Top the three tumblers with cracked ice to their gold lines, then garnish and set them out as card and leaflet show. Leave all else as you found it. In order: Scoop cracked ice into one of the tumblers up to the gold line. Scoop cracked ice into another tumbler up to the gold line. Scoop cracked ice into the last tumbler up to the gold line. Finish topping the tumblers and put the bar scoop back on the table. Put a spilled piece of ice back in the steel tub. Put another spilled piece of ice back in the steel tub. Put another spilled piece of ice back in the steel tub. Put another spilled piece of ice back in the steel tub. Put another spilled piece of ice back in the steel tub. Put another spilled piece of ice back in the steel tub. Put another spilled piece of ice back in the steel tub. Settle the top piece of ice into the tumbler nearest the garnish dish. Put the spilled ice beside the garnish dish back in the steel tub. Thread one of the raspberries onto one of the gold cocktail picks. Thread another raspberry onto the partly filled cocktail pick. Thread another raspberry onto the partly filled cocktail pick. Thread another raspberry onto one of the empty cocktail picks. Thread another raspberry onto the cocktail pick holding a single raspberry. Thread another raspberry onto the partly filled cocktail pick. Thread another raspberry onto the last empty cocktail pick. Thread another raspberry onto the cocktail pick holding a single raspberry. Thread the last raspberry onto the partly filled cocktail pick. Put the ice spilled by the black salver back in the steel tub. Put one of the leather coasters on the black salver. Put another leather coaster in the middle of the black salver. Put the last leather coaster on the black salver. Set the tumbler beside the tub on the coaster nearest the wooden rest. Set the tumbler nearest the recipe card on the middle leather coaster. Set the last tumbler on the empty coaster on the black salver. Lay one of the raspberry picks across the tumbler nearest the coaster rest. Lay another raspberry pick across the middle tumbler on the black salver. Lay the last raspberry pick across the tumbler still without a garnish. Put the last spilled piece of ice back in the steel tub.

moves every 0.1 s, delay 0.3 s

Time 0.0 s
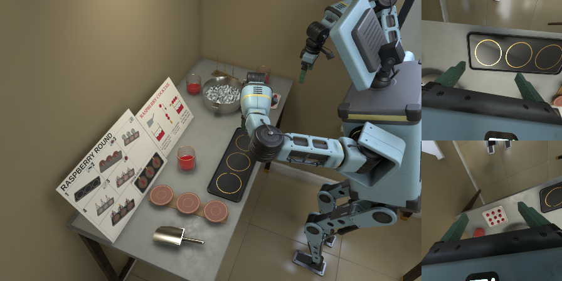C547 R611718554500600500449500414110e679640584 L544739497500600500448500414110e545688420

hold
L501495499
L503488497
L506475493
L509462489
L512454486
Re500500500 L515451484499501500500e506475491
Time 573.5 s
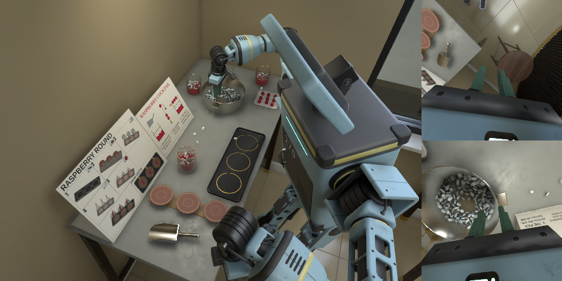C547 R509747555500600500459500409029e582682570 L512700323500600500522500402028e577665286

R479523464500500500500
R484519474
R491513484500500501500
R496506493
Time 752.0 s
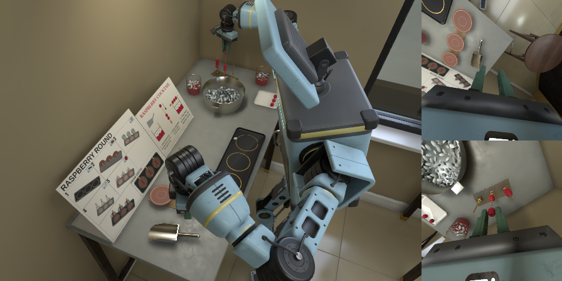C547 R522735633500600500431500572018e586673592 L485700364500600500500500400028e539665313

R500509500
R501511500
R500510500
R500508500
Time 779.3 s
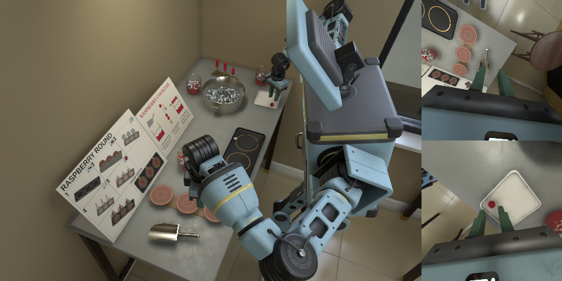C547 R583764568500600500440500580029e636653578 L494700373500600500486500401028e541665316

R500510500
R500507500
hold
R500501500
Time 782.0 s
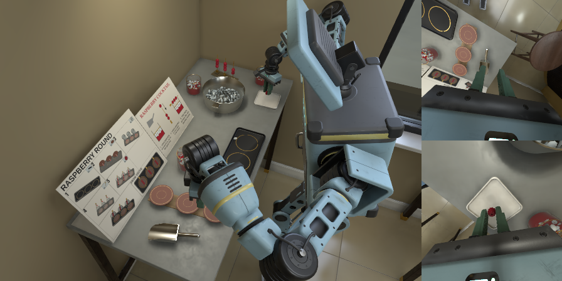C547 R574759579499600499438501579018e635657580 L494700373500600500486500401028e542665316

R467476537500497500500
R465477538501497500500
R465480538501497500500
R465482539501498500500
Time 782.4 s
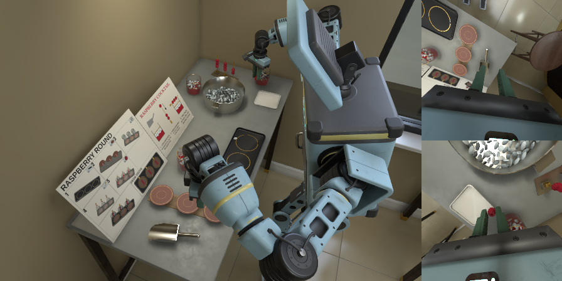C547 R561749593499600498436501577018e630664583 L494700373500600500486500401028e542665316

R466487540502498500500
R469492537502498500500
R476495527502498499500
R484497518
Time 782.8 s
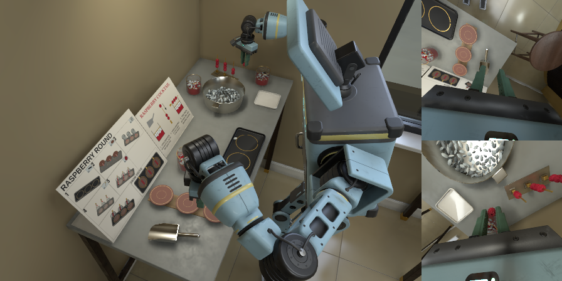C547 R544738612499600498433501574018e617682587 L494700373500600500486500401028e542665316

R493499510503499500500
R498500504
hold
hold
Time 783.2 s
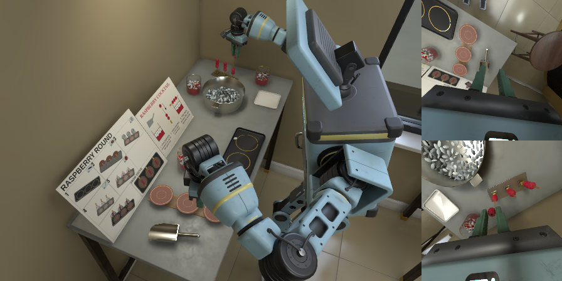C547 R534736624500600498431502573018e597694584 L494700373500600500486500401028e542665316

R500503500
R500506500
R500509500
R499511500
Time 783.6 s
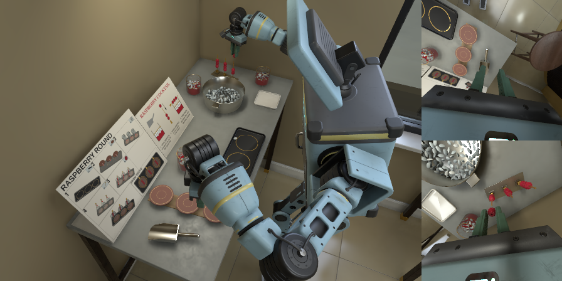C547 R534736625500600500431500572018e597694584 L494700373500600500486500401028e542665316

R499511500
R499509500
R500507500
R500508500
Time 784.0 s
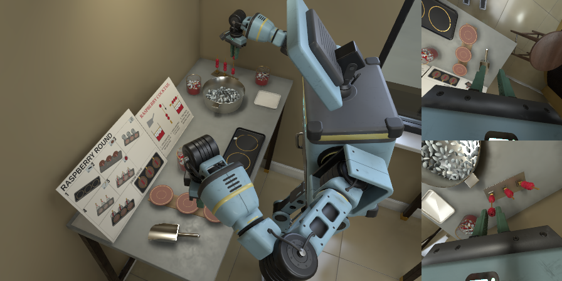C547 R534739625500600500431500572018e597695584 L494700373500600500486500401028e542665316

R500513500
R500518499
R500519500
R500519500
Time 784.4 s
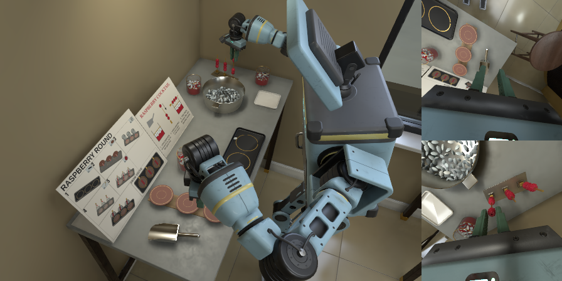C547 R533743625500600500431500572018e598697584 L494700373500600500486500401028e542665316

R500514500
R500508500
R500503500
hold
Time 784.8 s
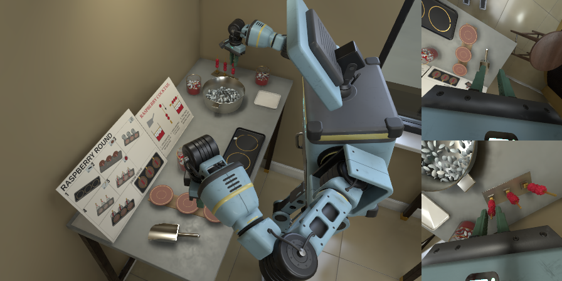C547 R533751625500600500431500572018e598699584 L494700373500600500486500401028e542665316

hold
R500500500500500500511
hold
hold
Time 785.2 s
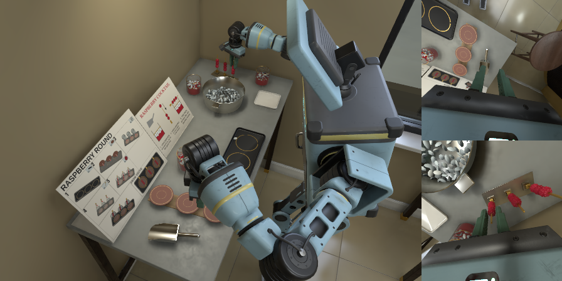C547 R533753625500600500431500572018e598700583 L494700373500600500486500401028e542665316

hold
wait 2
R500492500
R499483499
R497477494500501500500
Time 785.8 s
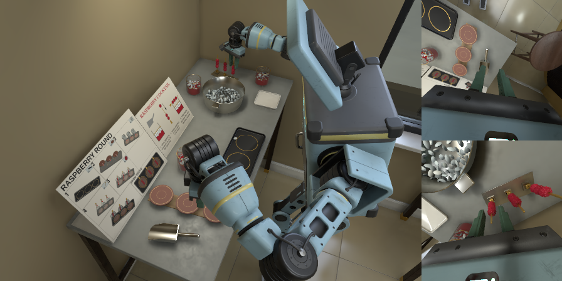C547 R533753625500600500431500572029e598700583 L494700373500600500486500401028e542665316

R493477486
R487486473500503499500
R484498461500504499500
R483505454499505500500
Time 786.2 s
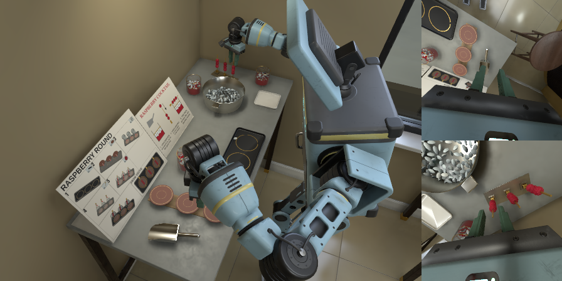C547 R532746623500600500431500573029e598698584 L494700373500600500486500401028e542665316

R485505451499507500500
R488504449500508499500
R490501449500510499500
R492498450500513500500
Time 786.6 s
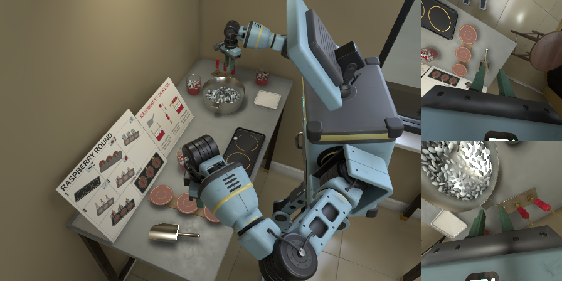C547 R525745606500600500437500577029e598699584 L494700373500600500486500401028e542665316

R493496452499516500500
R493494456499517500500
R493495459500518500500
R494498460500518499500e486505495
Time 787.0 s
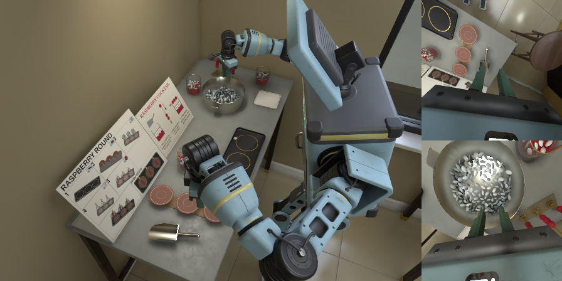C547 R521745586500600501448499586029e597702583 L494700373500600500486500401028e542665316

R494501459500518499500e486502496
R495505457500518500500e485506494
R496510454500518500500e485508493
R499513453500518500500e485507493
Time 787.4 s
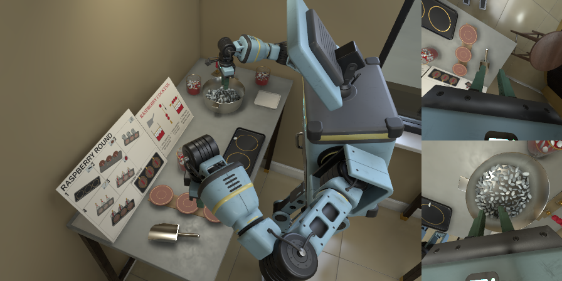C547 R518743565500600501477500597029e592705581 L494700373500600500486500401028e542665316

R503515452500517500500
R507517451500515500500
R510517452500514500500e487511490
R514518453500514500500e488509490
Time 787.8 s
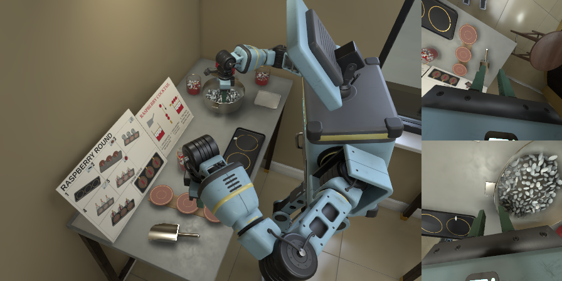C547 R517748544500600501504499600029e585707578 L494700373500600500486500401028e541665316

R517518455499513500500
R520518457499512499500
R520515462500510500500e490510490
R516511472500507500500e492504494
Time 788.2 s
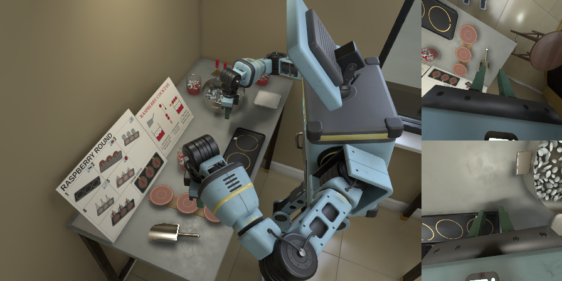C547 R522756522499600501525500597029e579713573 L494700373500600500486500401028e542665316

R511507482500505500500e495505495
R506503491e498504496
hold
hold
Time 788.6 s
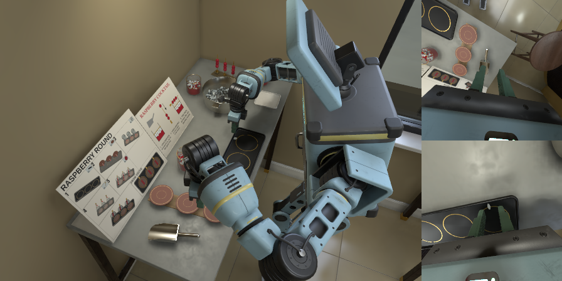C547 R530762508500600500538500593029e576719569 L494700373500600500486500401028e541666316

hold
R500506499500500500497
R500513497
R500517497
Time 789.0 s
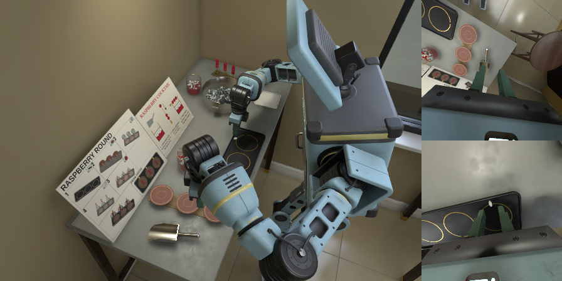C547 R531762506500600500539500592029e575720568 L494700373500600500486500401028e542665316

R499517498
R499514500
R500510500
hold
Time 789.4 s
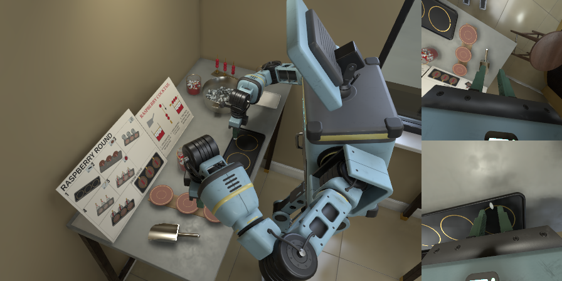C547 R531768505500600500539500592026e576722567 L494700373500600500486500401028e541665316

R500501500
hold
hold
R500501500
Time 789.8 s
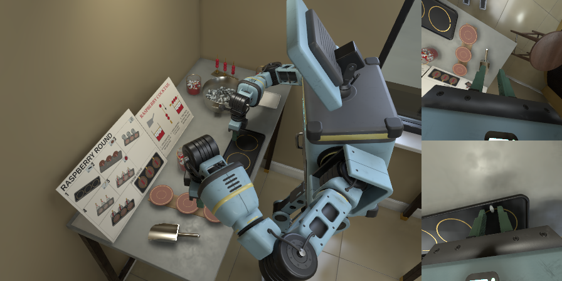C547 R531771505500600500539500592026e577723566 L494700373500600500486500401028e541665316

R500502500
R500503500
R500504500
R500504500
R500504500
R500504500
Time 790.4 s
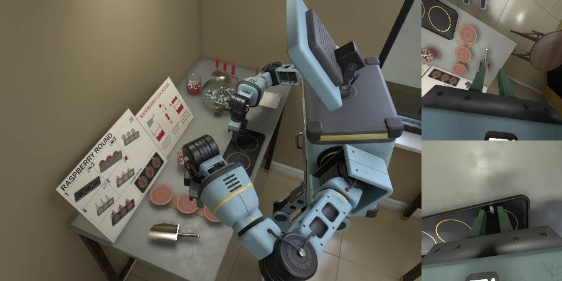C547 R531772505500600500539500592026e577723566 L494700373500600500486500401028e541665316

R500504500
R500504500
R500503500
R500503500
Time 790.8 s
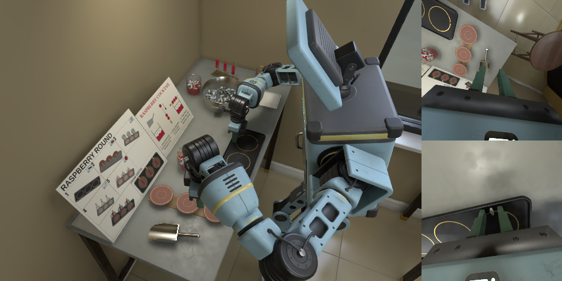C547 R531774505500600500539500592026e577724566 L494700373500600500486500401028e541665316

R500504500
R500504500
R500500500
hold
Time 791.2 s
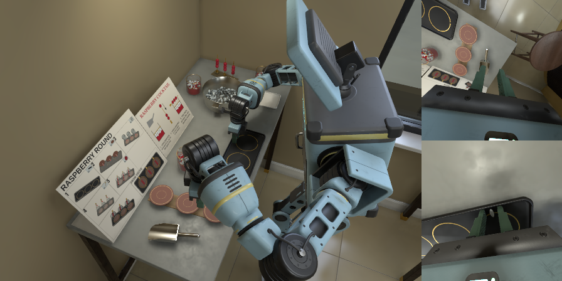C547 R531776505500600500539500592026e578725566 L494700373500600500486500401028e542665316

hold
hold
hold
hold
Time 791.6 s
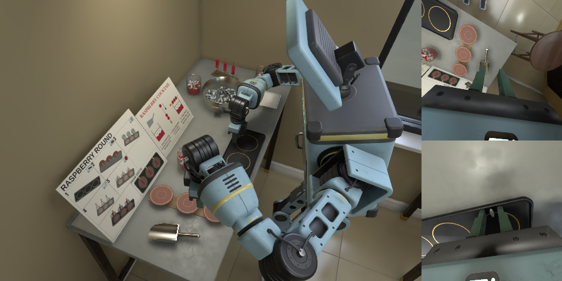C547 R531776505500600500539500592026e578725566 L494700373500600500486500401028e541666316

hold
hold
hold
R500500500500500500497
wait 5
R500500500500500500497
hold
R500500500500500500497
hold
